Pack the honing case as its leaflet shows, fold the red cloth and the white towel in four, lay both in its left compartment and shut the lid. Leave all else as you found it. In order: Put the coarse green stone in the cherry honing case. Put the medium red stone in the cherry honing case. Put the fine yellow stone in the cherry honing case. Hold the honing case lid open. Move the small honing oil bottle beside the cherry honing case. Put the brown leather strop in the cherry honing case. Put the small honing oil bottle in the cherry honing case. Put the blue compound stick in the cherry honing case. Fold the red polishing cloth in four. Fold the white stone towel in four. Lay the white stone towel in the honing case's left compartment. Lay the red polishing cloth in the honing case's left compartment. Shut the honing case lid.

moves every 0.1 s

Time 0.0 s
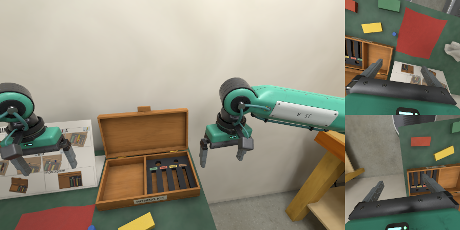C532 R538596334500600500402500478110e629554318 L414595328500600501402500479110e350555262 E488532

R500499499 L500499499
E507510
E524532
E542555
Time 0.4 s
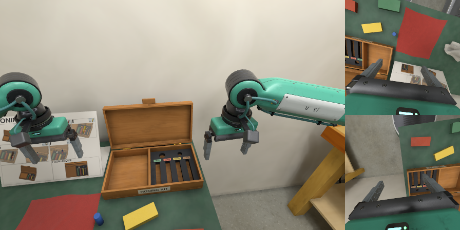C536 R543594333500600500401500483110e633552312 L419593333500600501401500484110e352554270 E491536

E549565
E539552
hold
hold
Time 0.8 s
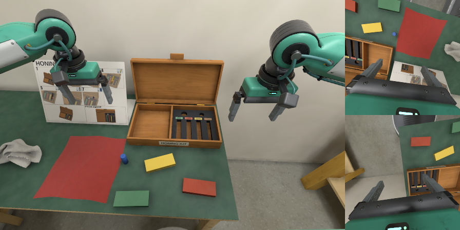C548 R559590327500600500400500499110e645548292 L436589346500600501400500499110e360549295 E500548

hold
hold
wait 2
L503504494500504500500
L508509487500509500491
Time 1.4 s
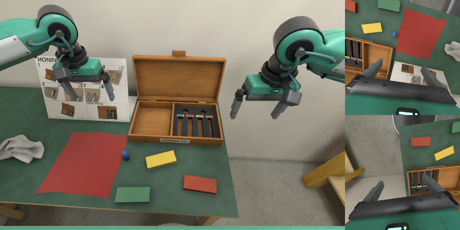C548 R560590327500600500400500499110e645548292 L438589346500600501400500502110e360550296 E500548

L513517478500516500500
L518524471500522500492
L521528467500526500500
L523529465500528500493
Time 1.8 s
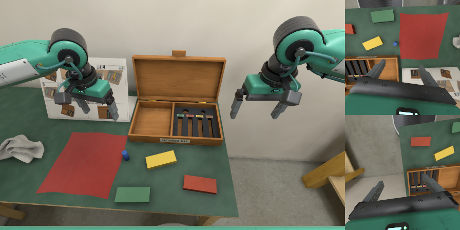C548 R560590327500600500400500499110e645548292 L445599335499600501405499531094e361554297 E500548

L524530464500528499500
L523530463500528499493e509513509
L522530464500528500500e509513511
L523530464499528500493e514514515
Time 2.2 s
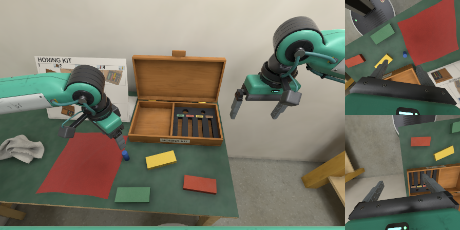C548 R560590327500600500400500499110e645548292 L455613320500600501426499568080e364560301 E500548

L523529465499527500500
L523529465500527499496
L522530464500528499500
L522529465500528500500
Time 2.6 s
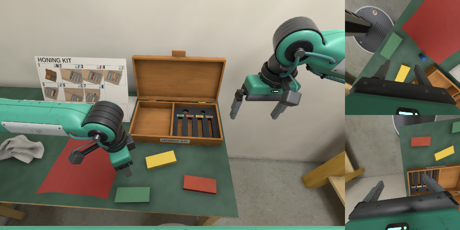C548 R560590327500600500400500499110e645548292 L464626305500600500460500591069e372568308 E500548

L521528466500526500500
L520526469500524500500
L515520476499518500500
L509513484500512499500
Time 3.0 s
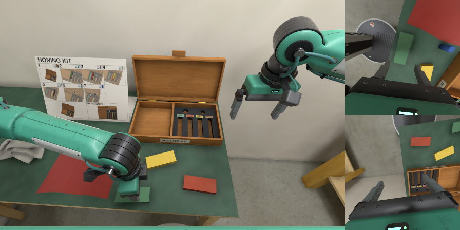C548 R560590327500600500400500499110e645548292 L473637293500600500493500600069e383577315 E500548

L503506492500506499500
hold
hold
hold
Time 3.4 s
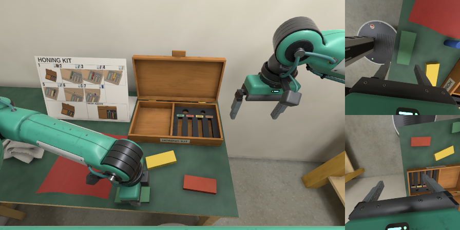C548 R560590327500600500400500499110e645548292 L474639291500600500499500600069e385578316 E500548

L500499499
hold
L500503499
L500509500
L500518501
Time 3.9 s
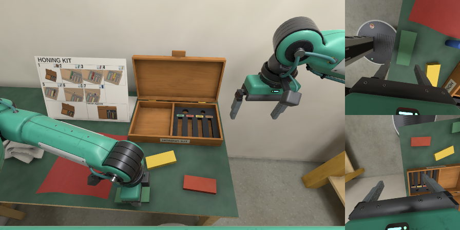C548 R560590327500600500400500499110e645548292 L474641291500600500499500600069e385580316 E500548

L500528502
L500532502
L500529501
L499522500
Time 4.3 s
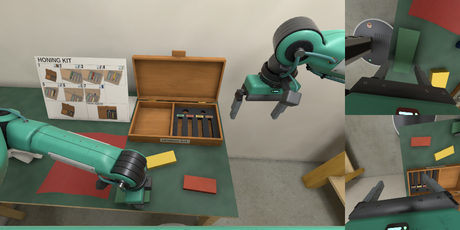C548 R560590327500600500400500500110e645548292 L474654292500600500499500600069e385586313 E500548

L499514499
L500507499501500500471
hold
hold
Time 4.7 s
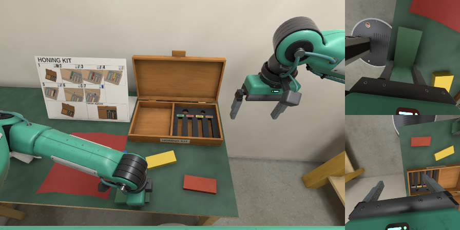C548 R560590327500600500400500499110e645548292 L474657293500600500499500600050e385589313 E500548

hold
L499495499
L499486499
L501475502499498499500
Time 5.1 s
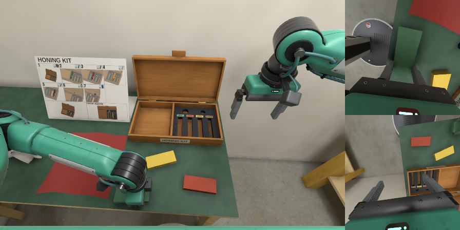C548 R560590327500600500400500500110e645548292 L474654292501600500498500600050e385587313 E500548

L503465507497495498500
L505464515494489496500
L509470523491483492500
R496500500500500501496 L511477529489478489500
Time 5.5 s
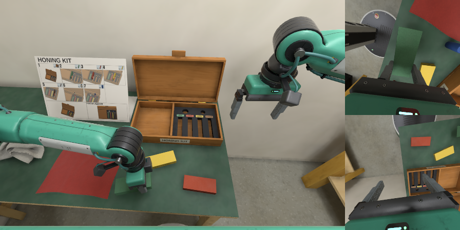C548 R559590327500600500400500499109e645548292 L477640300510599491480511597050e380580312 E500548

R490501501500500503500 L512479533489476489500
R479503504500501507491 L513480534489475489500
R467506508501501512500 L513480535488474488500e491497492
R457508511501501515489 L513479535488475488500
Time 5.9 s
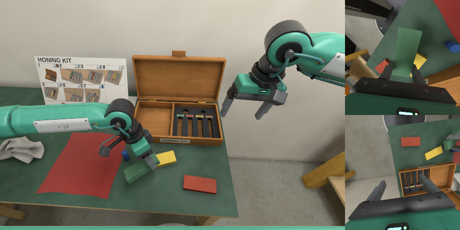C548 R549592330487599501401487500087e643550295 L483632315532593481449534579050e374579308 E500548

R452508512501501516500 L513478536488475488500
R452508512501501517489 L513480535488475488500
R451508512501501518500e485516517 L513480535488475489500
R452508512501502518489e484517516 L513479535488475489500
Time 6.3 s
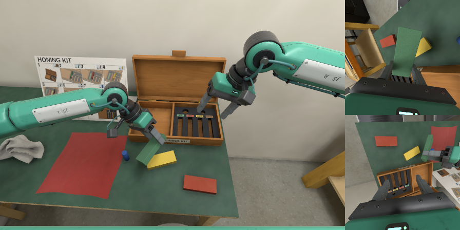C548 R528596336463593502407463502065e636556302 L489623331555582482433556549050e372580306 E500548

R452508512500502517500e482519517 L513478536488475488500
R453507512500501517490e482520516 L512479536489476488500
R454506512501501517500 L511479535489477489500
R461506510501501515496 L509483529490480491500
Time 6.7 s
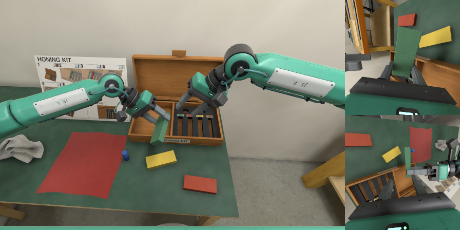C548 R509599341442581502419442504050e629564309 L494614346572568491433573514050e373582305 E500548

R472503506501501511500 L507487521493485493500
R485501503501501506500 L504492511496492496500
R494500500 L502496504
L501498499500499500500
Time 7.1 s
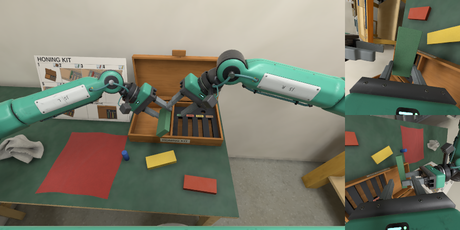C548 R503600342436577503423436504050e626568311 L495612351576564496436576503050e373582306 E500548

hold
R500499499
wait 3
R500498498 L500498498
hold
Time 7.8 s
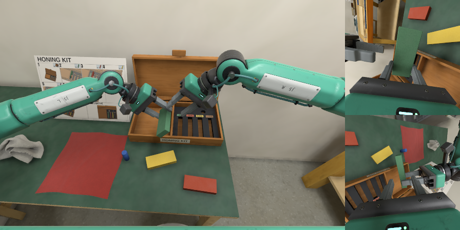C548 R503600342436577503423436504050e626568311 L495612351576565496435576503050e373582305 E500548

hold
R500499498
L500498499
R500500498
R495507498500500499500
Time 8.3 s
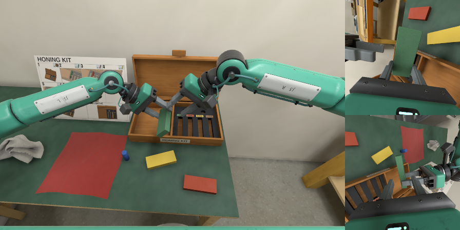C548 R503600342436577503423436504050e626568311 L495612351576565496435576503050e373582305 E500548

R489515498500500497500
R484522498500499496500
R482524498
R485520498500500499500
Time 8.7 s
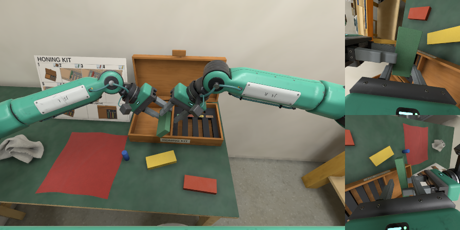C548 R496610341439579502421439503050e620571315 L495612351576565496435576503050e373582305 E500548

R490513498500500499460
R496505499500500500460
R499501499500500500469
hold
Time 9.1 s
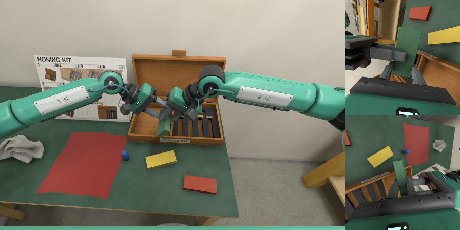C548 R494612341439579502421439503020e617573317 L495612351577563497437577503050e373583305 E500548

L500499498500500501522
hold
hold
hold
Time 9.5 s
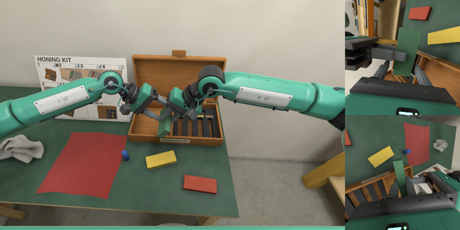C548 R494612341440580502420440504019e617573317 L495612351577564497436577503072e373582305 E500548

L499499499
L493494499
R501499500 L485489499500500501496e492490495
R504503504500501496500 L472487497500500506500
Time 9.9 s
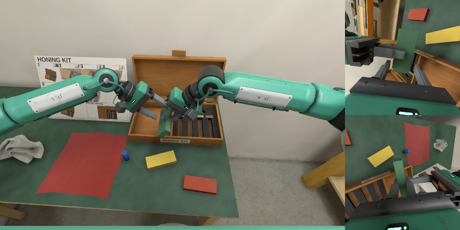C548 R494613342440580502420440504019e617573317 L491609351576565496435576503068e371581304 E500548

R509508511500501490500 L462489495501501512491
R515516522500500482500 L454499491501501519500
R520523530499500476500 L451509488501500525493
R524527535499500472500 L454513488501500526500
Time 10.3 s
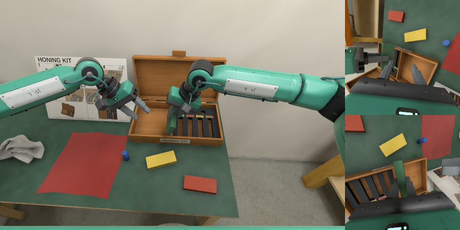C548 R501622353466594502406466505019e611569321 L471610347553585498415553504051e364571299 E500548

R525528535499500471500 L460512489501501524500
R522527529499500475500 L474508492501501517500
R517527522499500481500 L487503495500500509500
R511527513500500489500 L496501497500500504500
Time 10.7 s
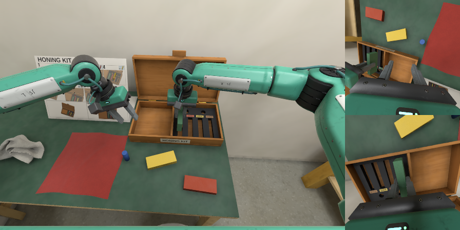C548 R509634364498600500400498505019e597565328 L461614344535594498406535504051e363567298 E500548

R505526505500500495500
R502520500
R501513498e496503501
Re499502500
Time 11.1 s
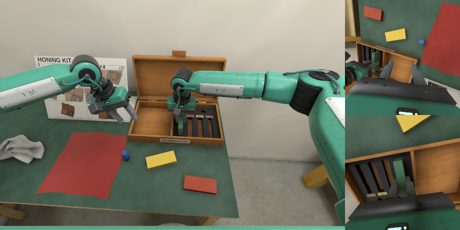C548 R510643365500600500400500505019e594568328 L461614344534594498406534505051e363566298 E500548

R500500499
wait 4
R501498499
L502498499
hold
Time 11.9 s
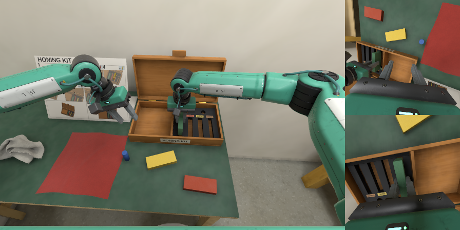C548 R510643365500600500400500505019e594569328 L461613344534594498406534505051e363566298 E500548

R501498499 L501499499
hold
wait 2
R501501498
R501503498
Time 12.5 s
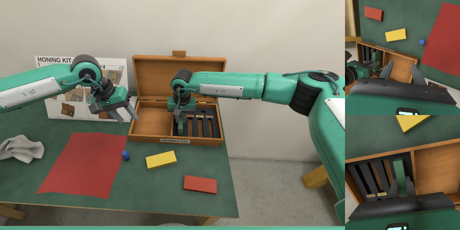C548 R510643365500600500400500505019e594569328 L461613344534594498406534505051e363566298 E500548

R501504498
R500503499
R500504499
R501504499
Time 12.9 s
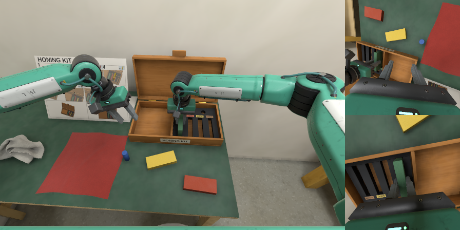C548 R510646365500600500400500505019e594570328 L461613344534594498406534505051e363566298 E500548

R501503499
R501503499
R501504499
R501504499
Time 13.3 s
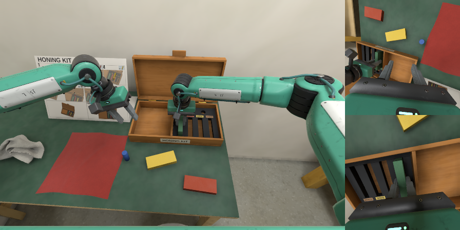C548 R510648365500600500400500505019e594571328 L461613344534594498406534505051e363566298 E500548

R500504499
R500504499
R501504499
R501504499
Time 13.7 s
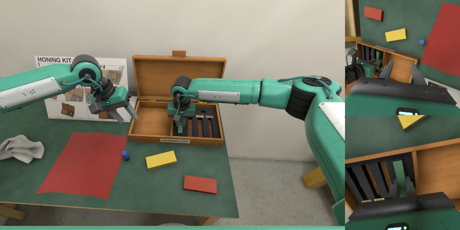C548 R510650365500600500400500505019e593573328 L461613344534594498406534505051e363566298 E500548

R501503499
R501502499
R501501499
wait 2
R501499499 L501499499
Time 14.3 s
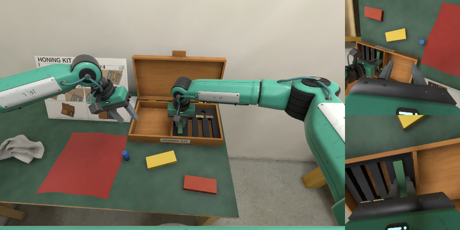C548 R510651365500600500400500505019e593573328 L461614345534594498406534505051e363567298 E500548

hold
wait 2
R501499499500500500512
hold
hold
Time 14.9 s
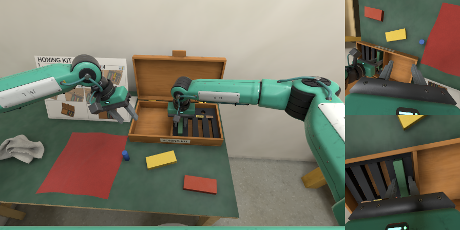C548 R510651365500600500400500505031e593573328 L461613344534594498406534505051e363567298 E500548

hold
R500496499 L503500497500498500500
R500488499 L509502493499494501500
R503476498500500501506 L518505487498488503503
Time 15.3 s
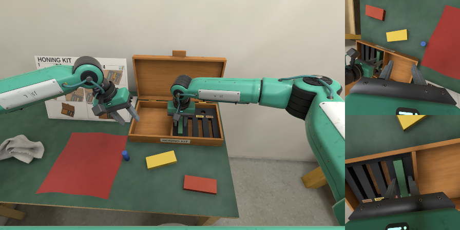C548 R510648365500600500400500505031e593572328 L464614343534594499406534499051e363567299 E500548

R509462495500500502500 L530508479497480505500
R518455491501500503516 L538511472496473506507
R530458486501500505500 L542512469495470506500
R540467482500500507500 L542512469495470506510
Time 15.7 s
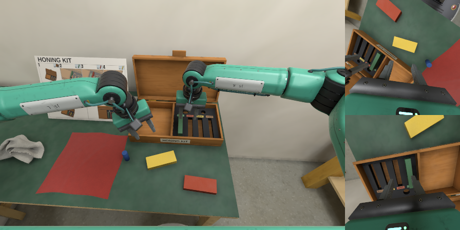C548 R519631361494600501400494505048e605564325 L479619332525597505411525461059e373568309 E500548

R547475479500500508500 L542513469495469506500
R550480477500500509500 L542513468495469506504
R551483476500500509500 L542513467494469506500e559509531
R550484477500500508500 L542514467494469507500e561511528
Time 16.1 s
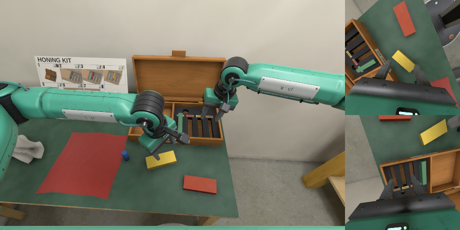C548 R540622351481598502402481505048e629562309 L497625318513599506436513424065e394573322 E500548

R550484477500500508500 L541516468495469507500e563517522
R549484477500500508500 L539519469495470506500
R549484477500500508500 L538523470496471505500
R542486480500500507500 L532523474497476505503
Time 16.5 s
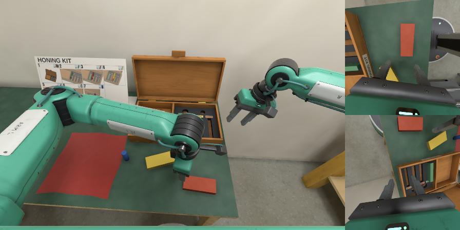C548 R561616342470595502405470505048e648561286 L514635306502600502473503404065e420581330 E500548

R530490485500500506500 L521518481497483503500
R517493491 L511510489498490501500
R506496496500500501500 L503504495499496500500
R500498499 L500501499500499500500
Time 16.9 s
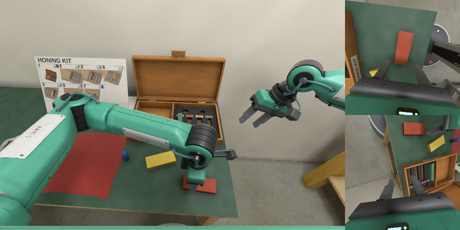C548 R568614339465594502406465504048e655561274 L518639302500600500486500401068e430587329 E500548

hold
hold
hold
hold
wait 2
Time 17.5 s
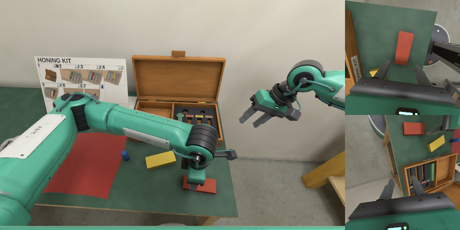C548 R568614339465594502406465505048e655561274 L519639302500600500486500401068e430587329 E500548

L499499499
R498500499 L497499499
R497500500
hold
hold
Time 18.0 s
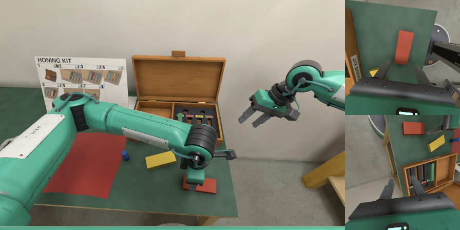C548 R567614340465594502406465505048e654561275 L518639302500600500486500401068e430587329 E500548

hold
L499506499
L499513500
L498523501
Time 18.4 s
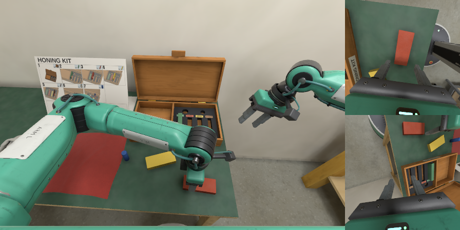C548 R567614340465594502406465505048e654561275 L518642302500600500486500401068e429588329 E500548

L498530501
L499531500
L499526500
L499518499
